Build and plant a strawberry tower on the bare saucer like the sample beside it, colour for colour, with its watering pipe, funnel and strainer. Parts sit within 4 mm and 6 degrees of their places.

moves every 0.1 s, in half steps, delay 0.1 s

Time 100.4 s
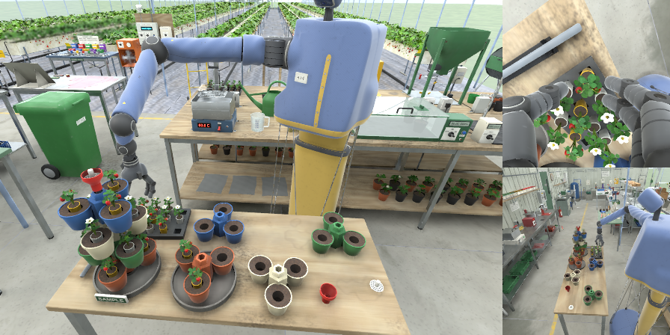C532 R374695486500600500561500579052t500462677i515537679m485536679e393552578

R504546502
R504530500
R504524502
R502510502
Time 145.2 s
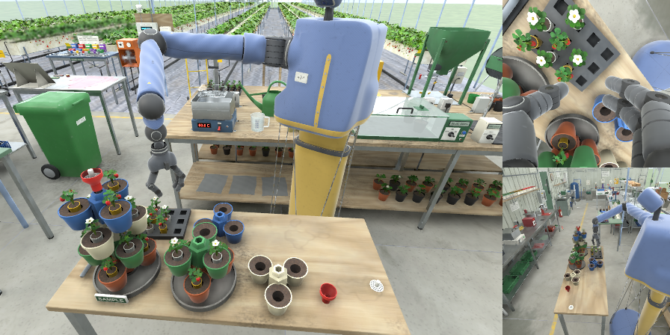C532 R411670472500600500582500558052t500462677i515537678m485536678e394544572

R438542551500536500500
R434544550500534502500
R435544544500530502500e494544543
R447536533500522502500e496536528
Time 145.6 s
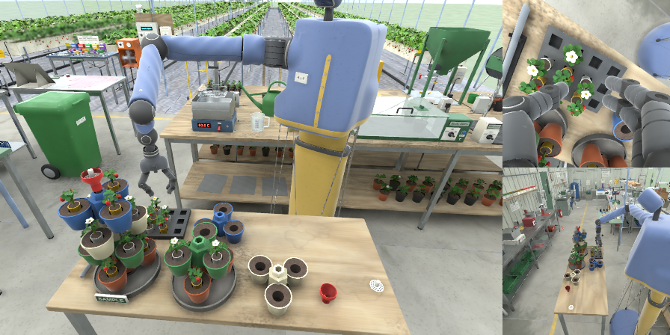C532 R397681483500600500594500535052t500462677i515537678m485536678e392551582

R462526523500514502500e497522516
R483510509500508502500e498508504
hold
hold
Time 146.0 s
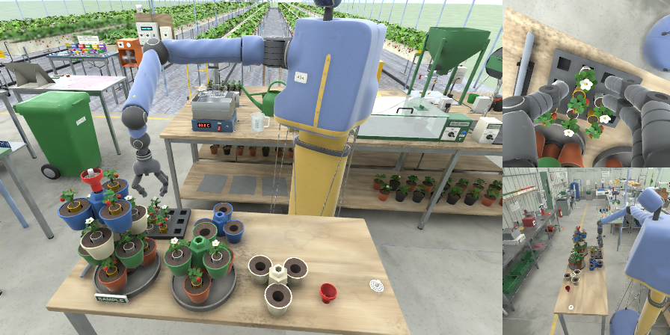C532 R389686487499600500597501525052t500462677i515537678m485536678e392553585

hold
R502522502500498500500
R500548502498498498500
R500568502
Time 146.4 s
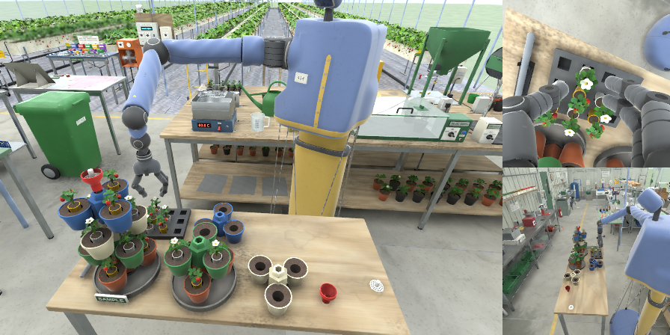C532 R389689487500600500597500526052t500462677i515537678m485536678e392556584

R500572500
R504562500
R504546502e503526484
R504532502e503516484
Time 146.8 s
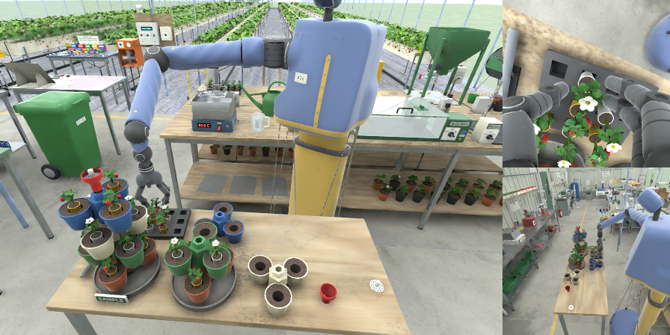C532 R389704487500600500597500526052t500462677i515537678m485536678e393563580

R504522500
R504512502
hold
hold
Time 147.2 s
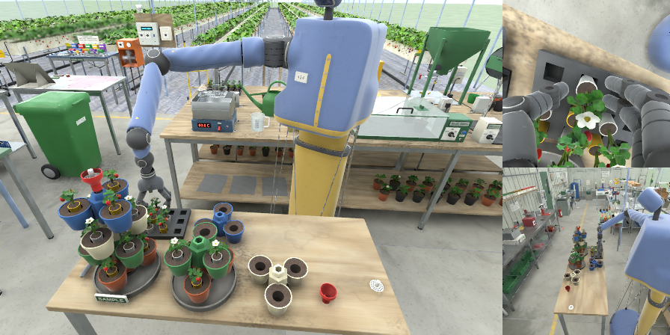C532 R389709487500600500597500526052t500462677i515537678m485536678e393564579

hold
Rt500505500i500495500m500495500
hold
Rt500505500i500495500
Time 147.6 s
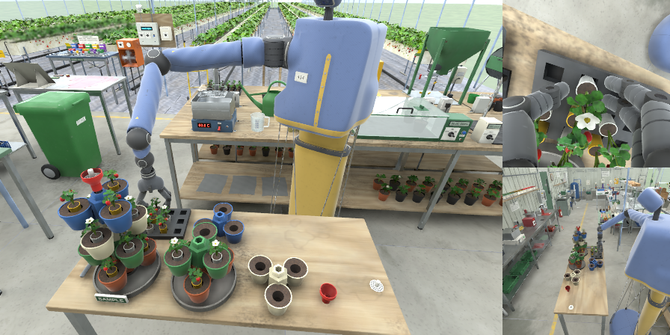C532 R389709487500600499597500526045t500466677i515534678m485533678e393564579

Rt500505500i500495500m500495500
Rt500505500i500495500m500495500
Rt500505500i500495500
Rt500505500i500495500m500495500
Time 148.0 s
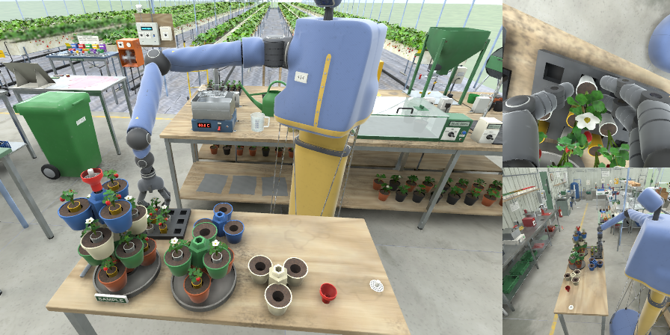C532 R389709487500600499597500526034t500471677i515528678m485528678e393564579

Rt500505500i500495500m500495500
Rt500505500i500495500
Rt500505500i500495500m500495500
Rt500500499i500495500m500500501
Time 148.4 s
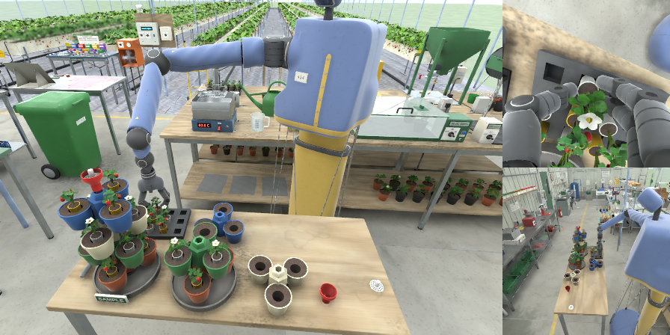C532 R389709487500600499597500526025t500476677i515523678m485524678e393564579

Rt500503499i500499500m500499500
Rt500506498i500497499m500496499
Rm500496498
R502484502t500505499
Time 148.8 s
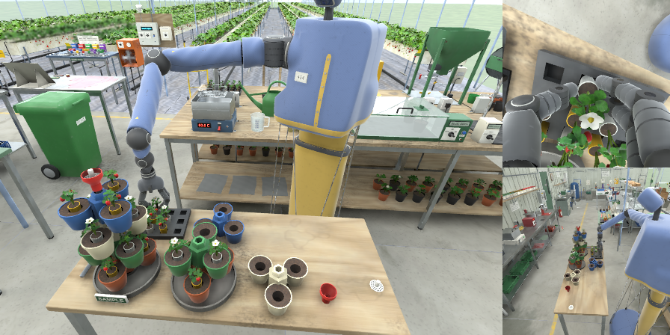C532 R389708487500600499597500526024t500477676i515523678m485524678e393564579

R502464502
R502436500i500496499
R504412500
R504400498t500505498
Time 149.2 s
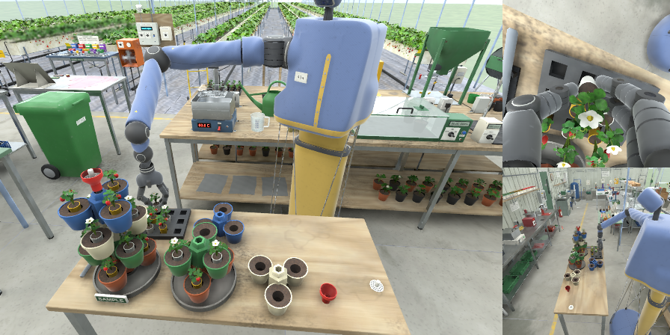C532 R389697487500600499596501526024t500477677i515523678m485523678e392559584

R504402500t500506498i500495498m500496499
R511416493
R524432478502502500500e502466480
R541448460502506500500
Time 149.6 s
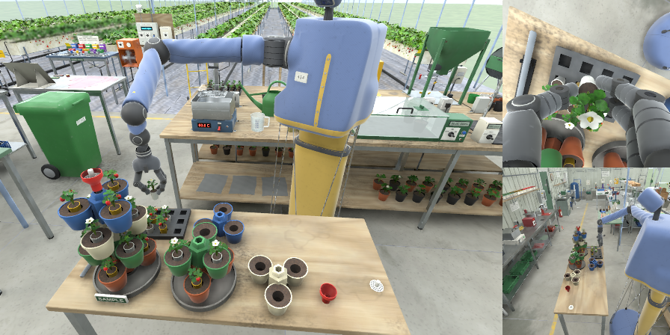C532 R391679485500600499597501526023t500477677i515523678m485523678e392551585

R559454443502508500500
R573458434502508500500
R576462431502508500500e510488427
R578464431500510500500e514486425
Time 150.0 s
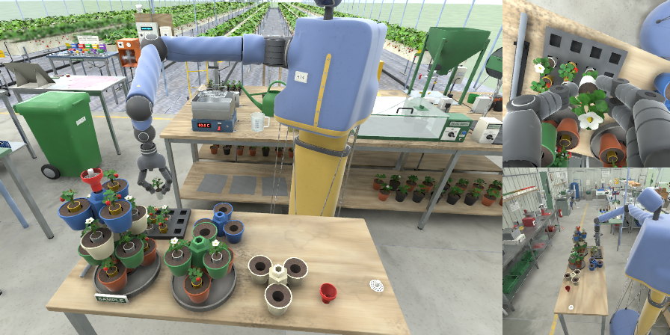C532 R405671471500600500598500520023t500477677i515523678m485523678e393547572

R578466429500512500500e517476418
R578466427500512500500e523464412
R578466427500512500500e525468414
R578472429500512500500e525488420
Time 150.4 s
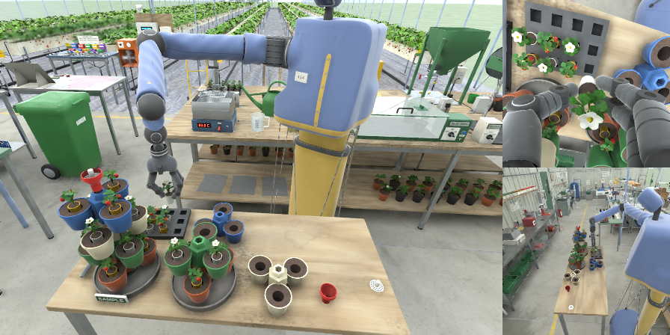C532 R419665458499600500599501512023t500477677i515523678m485523678e397542559

R578470427500512500500e529490417
R578474429500510500500e537470413
R580474427500510500500e541468412
R580474427500510500500e541482416
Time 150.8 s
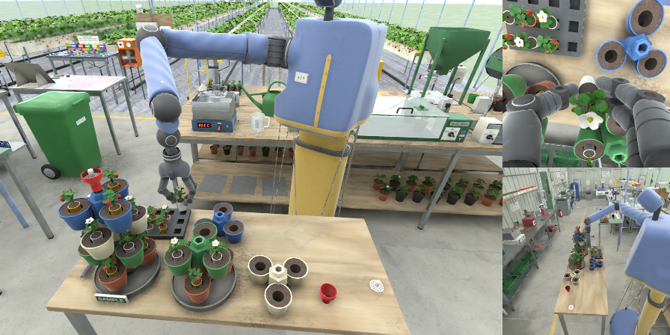C532 R435659442499600500600501504023t500477677i515523678m485523678e403537540

R580478427500510500500e541496420
R576482429500510500500e544502422
R575488433500510500500e550490422
R562496445e548478432
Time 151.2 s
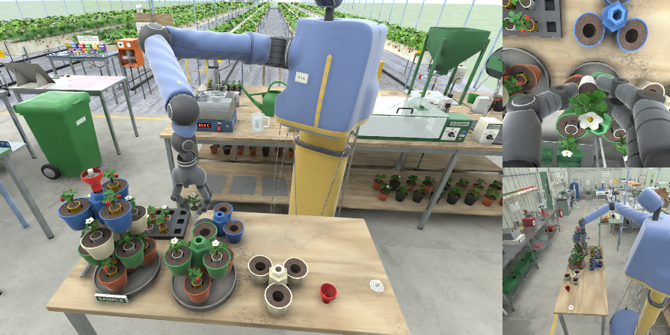C532 R454656424499600501600501495023t500477677i515523678m485523678e416532518

R545506460498504500500e536490451
R528508478
R511504493
R502498500
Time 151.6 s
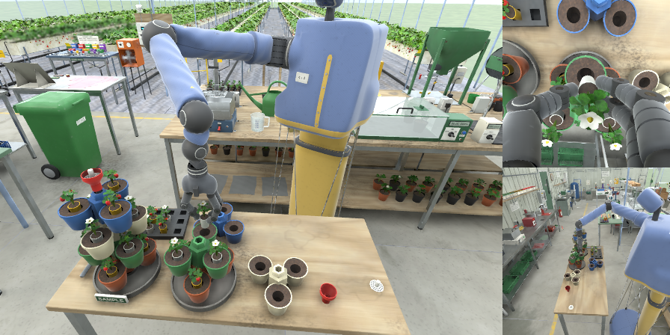C532 R460657418499600500600501493023t500477677i515523678m485523678e421531511

hold
hold
R500522500
R496546502
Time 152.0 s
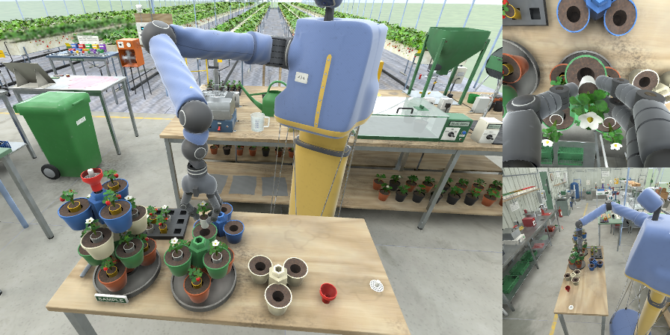C532 R460657418499600500600501493023t500477677i515523678m485523678e421531511

R498554504
R500544502
R502532502
R504524502
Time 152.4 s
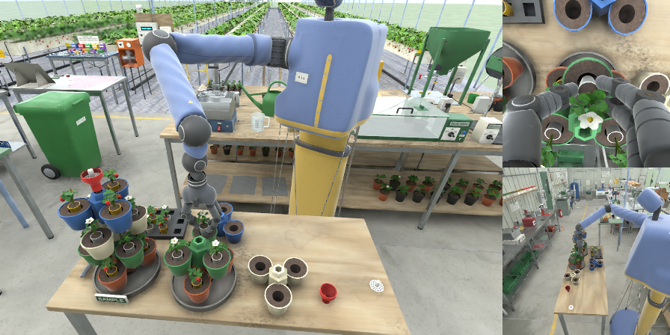C532 R459669418499600500600501493023t500477677i515523678m485523678e420539510

R506510501
R504502502
hold
hold
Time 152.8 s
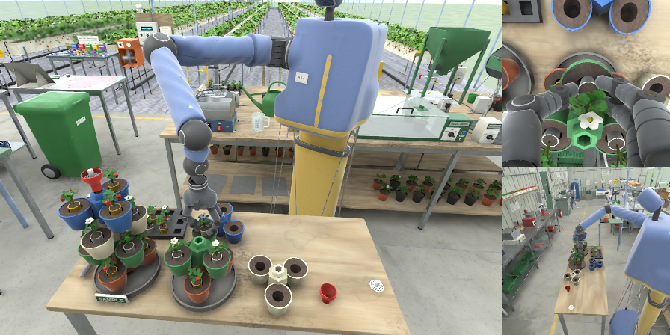C532 R459671419499600500600501493023t500477677i515523678m485523678e420540510

R502496500t500505499i500496499m500497500
R504494500t500502500i500499500m500499500
R504492500t500499500i500501500m500501500
Rt500498500i500502500m500502500
R502492502t500497500i500503500m500503500
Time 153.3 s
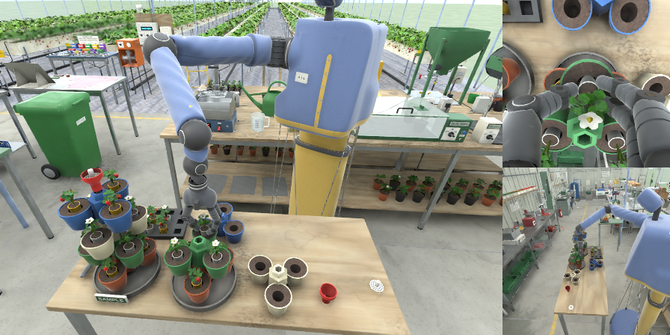C532 R459671418499600500600501493025t500476677i515524678m485525678e420540510

R502492502t500496500i500504500m500504500e502498498
R504488500t500488500i500512500m500512500e502496498
R504482500t500480500i500519500m500519500e502496498
R504472502t500479500i500520500m500519500e500488502
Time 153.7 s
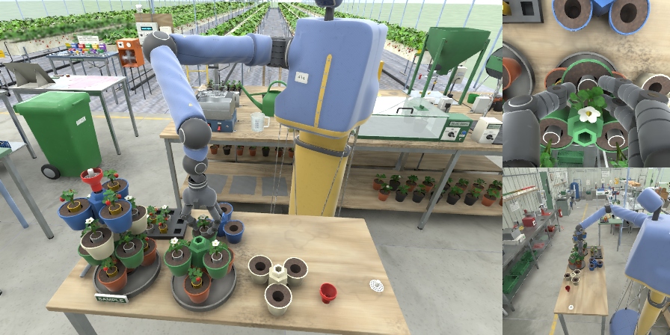C532 R459669418499600500600501493041t500468677i515531678m485532678e420538510

R504462502e500480504
R504448502e501474506
R502438500e501472506
R502426500e501466508
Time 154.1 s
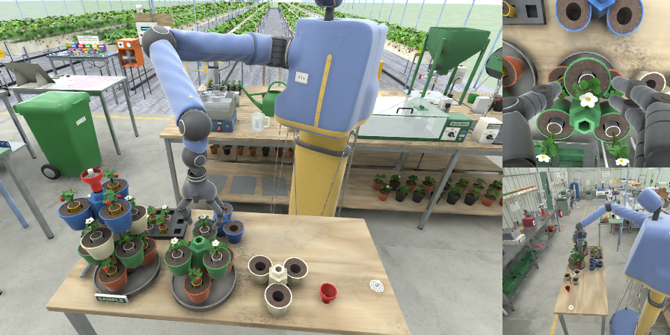C532 R459660419499600499600501493075t500451677i515548678m485548678e420532512

R508426499e504462506
R523440492e512468495
R545460484
R570482474
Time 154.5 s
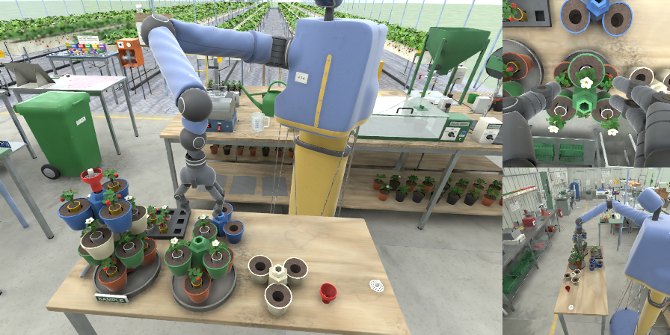C532 R460648418499600499600500493075t500450677i515548678m485548678e421526513

R588500468
R597514466e545520440
R597522466e549520440
R594534468500502500500e551528439
